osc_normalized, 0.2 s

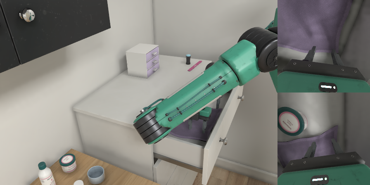R 508 135 812, 0 -1 -100, -71 -70 0, 55. L 340 306 816, 0 0 -100, -71 -70 0, 55. Camera -498 757 1530, 86 -19 -47, -25 -96 -8

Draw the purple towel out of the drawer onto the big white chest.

[0.002, 0.000, -0.082, 0.000, 0.000, 0.000, 0.00, -0.003, 0.002, -0.084, 0.000, 0.000, 0.000, 0.00]
